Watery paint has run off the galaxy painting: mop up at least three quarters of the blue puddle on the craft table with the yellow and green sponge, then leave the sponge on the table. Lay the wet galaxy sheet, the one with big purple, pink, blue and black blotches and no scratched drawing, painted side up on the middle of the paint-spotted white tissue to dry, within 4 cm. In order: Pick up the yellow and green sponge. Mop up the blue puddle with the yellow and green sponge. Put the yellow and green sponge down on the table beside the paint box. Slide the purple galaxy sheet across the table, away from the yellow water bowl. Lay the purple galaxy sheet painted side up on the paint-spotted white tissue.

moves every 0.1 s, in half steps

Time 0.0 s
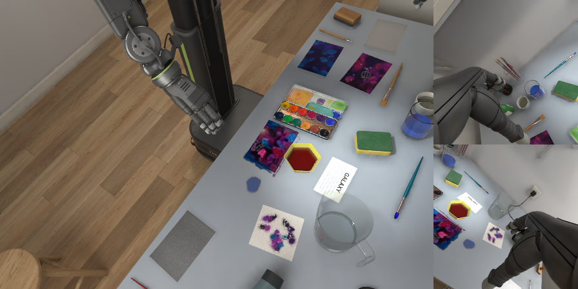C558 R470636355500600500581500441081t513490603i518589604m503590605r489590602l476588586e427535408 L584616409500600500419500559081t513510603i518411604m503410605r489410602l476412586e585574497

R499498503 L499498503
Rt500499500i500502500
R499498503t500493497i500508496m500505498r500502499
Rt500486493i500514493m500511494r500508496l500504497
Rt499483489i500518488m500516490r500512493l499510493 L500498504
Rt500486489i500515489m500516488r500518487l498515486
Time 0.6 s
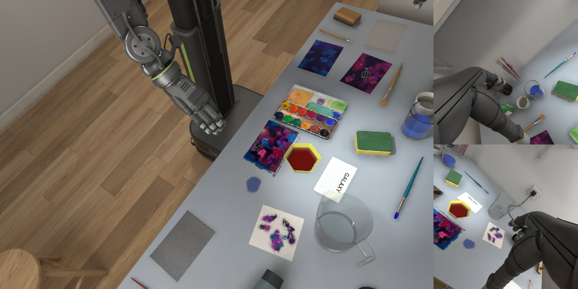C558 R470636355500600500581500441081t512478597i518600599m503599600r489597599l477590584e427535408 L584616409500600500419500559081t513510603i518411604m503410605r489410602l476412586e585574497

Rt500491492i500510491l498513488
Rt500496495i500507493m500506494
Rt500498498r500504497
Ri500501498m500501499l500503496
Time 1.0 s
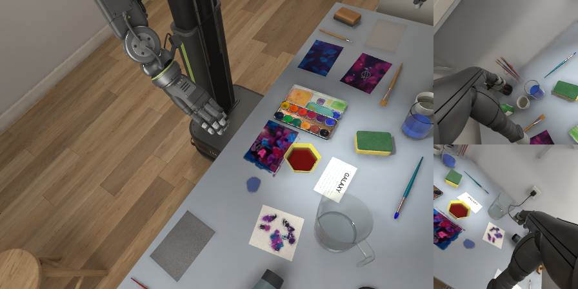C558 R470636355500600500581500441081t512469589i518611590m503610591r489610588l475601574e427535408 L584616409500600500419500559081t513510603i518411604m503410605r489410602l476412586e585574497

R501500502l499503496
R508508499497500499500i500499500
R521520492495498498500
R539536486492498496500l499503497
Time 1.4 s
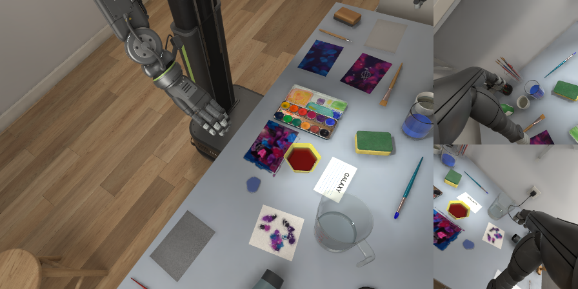C558 R471638354500600499581499441081t512469589i518610590m503611591r489611588l475602573e426537407 L584616409500600500419500559081t513510603i518411604m503410605r489410602l476412586e585574497

R560550482490496497500
R577560483490496497500l499503497e443612421
R595564491490494497500e443636414
R608562503495492498500e449662412
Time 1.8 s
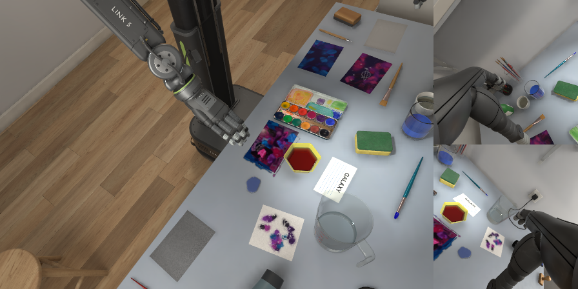C558 R482646351502600495582496443081t512469589i518610590m503611591r489611588l474605570e418551396 L584616409500600500419500559081t513510603i518411604m503410605r489410602l476412586e585574497

R617554517498490501500e463678416
R617542529503488501500e483682423
R613530540505486502500e504674435
R599518544508484504500e513654448
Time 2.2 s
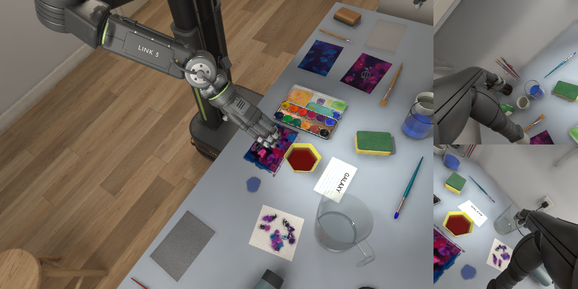C558 R499654354501600496585497448081t512469589i518610590m503611591r489611588l474605571e414577384 L584616409500600500419500559081t513510603i518411604m503410605r489410602l476412586e585574497

R580510545508486504500
R556502537507488502500
R533500526504492500500
R516498515
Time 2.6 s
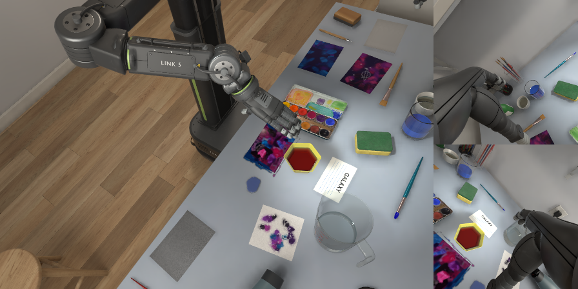C558 R510656359500600500589500454081t512469589i518610590m503611591r489611588l474605571e417593379 L584616409500600500419500559081t513510603i518411604m503410605r489410602l476412586e586574497

hold
hold
Rl500501499
hold
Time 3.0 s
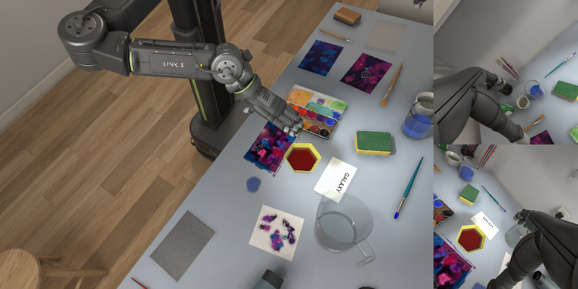C558 R511656360500600500589500454081t512469589i518610590m503611591r489611588l474605570e417595379 L584616409500600500419500559081t513510603i518411604m503410605r489410602l476412586e585574497

hold
hold
hold
R498498505
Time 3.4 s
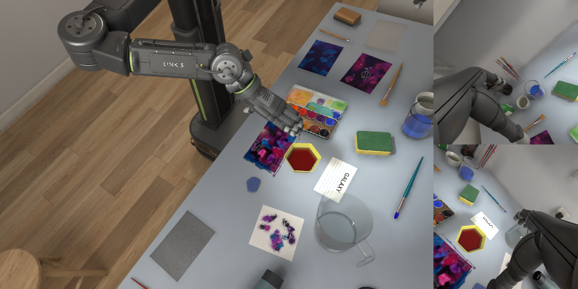C558 R511656360500600500589500454081t512469589i518610590m503611591r489611588l474605570e417595379 L584616409500600500419500559081t513510603i518411604m503410605r489410602l476412586e585574497

hold
hold
hold
hold
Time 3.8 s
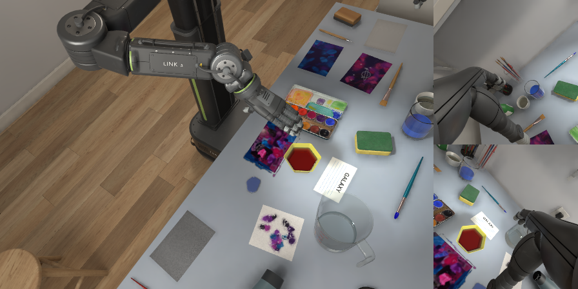C558 R511656360500600500589500454081t512469589i518610590m503611591r489611588l474605570e417594379 L584616409500600500419500559081t513510603i518411604m503410605r489410602l476412586e585574497

R519506506500498500500
R542518510500494500500
R575532513500492500500
R599544515500488500500 L501500502
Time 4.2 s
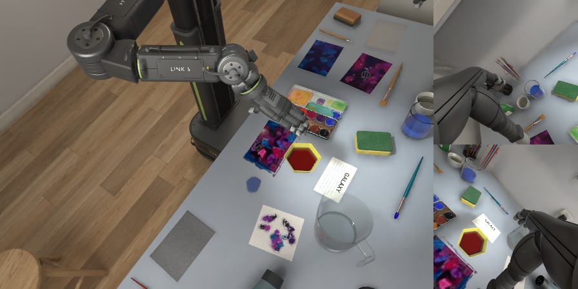C558 R516658361500600500590500456081t512469589i518610590m503611591r489611588l474605570e420603377 L584616409500600500419500559081t513510603i518411604m503410605r489410602l476412586e585574497

R616552519500488500500
R625556520500486500500
R628556523497486499500
R628558523497486499500
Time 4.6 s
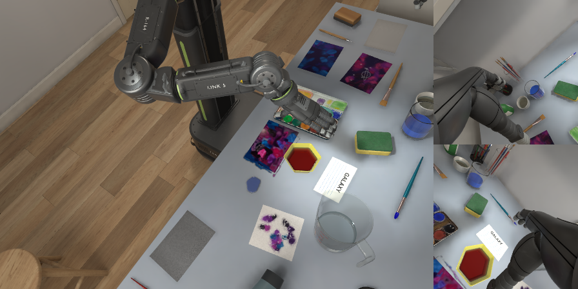C558 R534666363499600501593501462081t512469589i518610590m503611591r489611588l474605570e437626376 L584616409500600500419500559081t513510603i518411604m503410605r489410602l476412586e585574497

R628558523497486499500
R628558523497486499500
R629558521497484499500
R629558521497484499500
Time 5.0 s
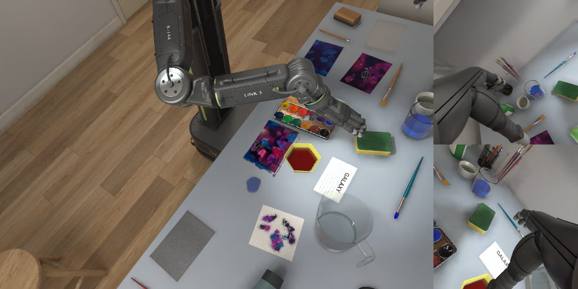C558 R553676366499600501595501470081t512469589i518610590m503611591r489611588l474605570e457637379 L584616409500600500419500559081t513510603i518411604m503410605r489410602l476412586e585574497

R627558521497486499500
R625556522497486499500
R618552520497488499500
R607546518497488499500
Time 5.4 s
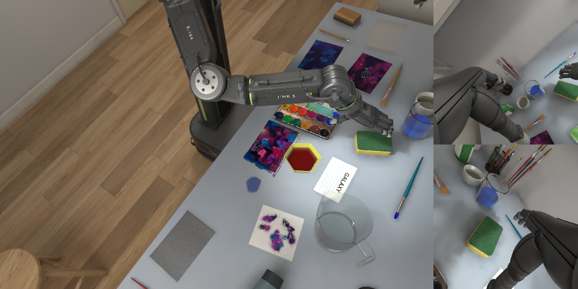C558 R573685369499600501597501477081t512469589i518610590m503611591r489611588l474605570e477641385 L584616409500600500419500559081t513510603i518411604m503410605r489410602l476412586e585574497

R587538515497490497500
R564528511
R539518507
R518508504497498499500
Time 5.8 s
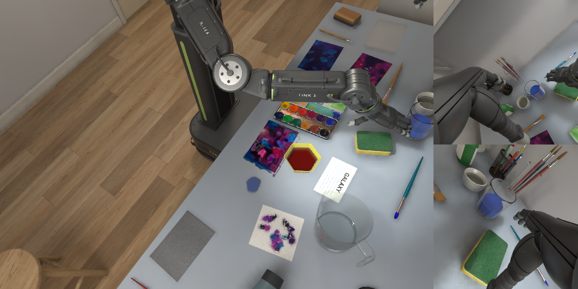C558 R585690370499600500598501482081t512469589i518610590m503611591r489611588l474605570e489640390 L585616409500600500419500559081t513510603i518411604m503410605r489410602l476412586e585574497

hold
R501500502
hold
hold
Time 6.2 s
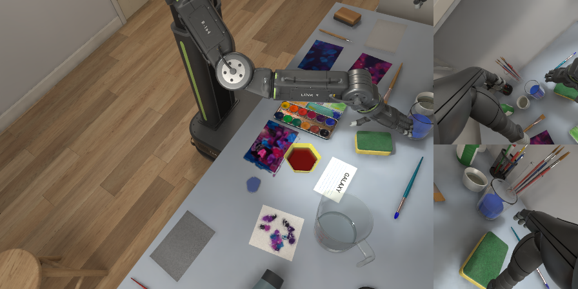C558 R586691370499600500598501482081t512469589i518610590m503611591r489611588l474605570e490640390 L584616409500600500419500559081t513510603i518411604m503410605r489410602l476412586e585574497

R500516500t500502502i500497502m500497502r500496503l501497503
R500536500t500503503i500499501m500499501r500495504l501496504
R500558500501502497500t500509506i500495503m500497501l501497504
R500568500t500503502i500497503m500497503
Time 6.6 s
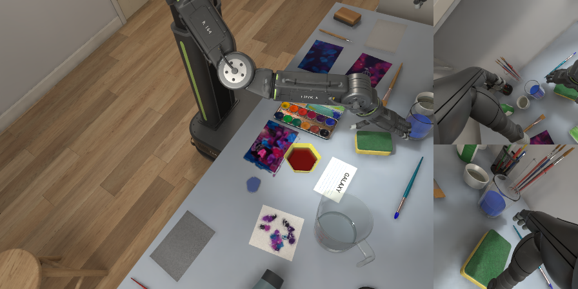C558 R586695370500600500598500482081t512472592i518608591m503609592r489607591l475602573e492641392 L584616409500600500419500559081t513510603i518411604m503410605r489410602l476412586e585574497

R498566501t500505503i500497502m500498501
R498554501t500497498i500500501m500500501
R499534503t501500500i500498501m500499500
Rt501510506i500493504m500496502
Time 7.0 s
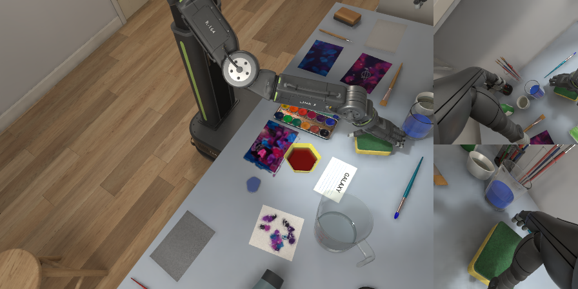C558 R586705370500600501598500481081t512474593i518605594m503607593r489606592l475602574e494643395 L584616409500600500419500559081t513510603i518411604m503410605r489410602l476412586e585574497

Rt501500500i500499501m500500501
Rt500507504i500496502m500498501
Rt500494496i500504498m500501500
hold
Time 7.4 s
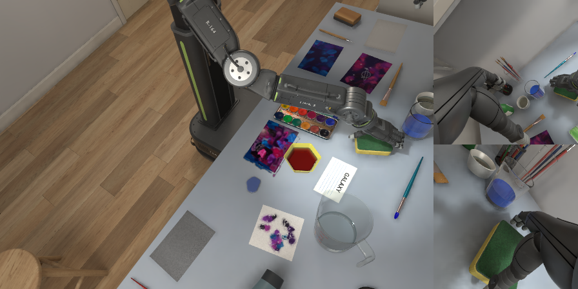C558 R586705370501600500598499481081t513479597i517601596m503605595r489606592l475602574e494643396 L584616409500600500419500559081t513510603i518411604m503410605r489410602l476412586e585574497

Rt500497499i500500501m500499502r500497502l501497503
Rt500504504i500492506m500493506r500491506l501492507
R496500501t500510506i500488508m500489508r500488508l501489509
Rt500509506i500487508m500488508r500488508l500490508
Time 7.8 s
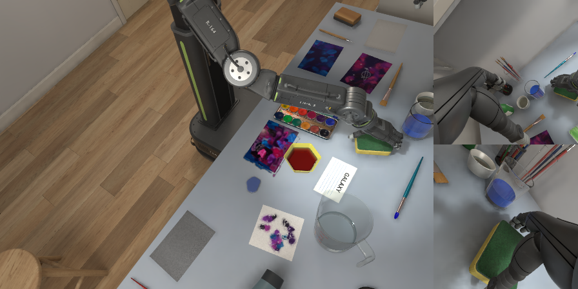C558 R586705370501600500598499481081t513479598i518598600m503600600r489599597l476595580e494643396 L584616409500600500419500559081t513510603i518411604m503410605r489410602l476412586e585574497

R496502501t500507504i500486506m500487506r500488505l500490507
R499500503t500504502i500487503m500487503r500488503l501491506
Rt500507503i500495502m500489501r500490501
Rt500508503i500498501m500495500l500499500
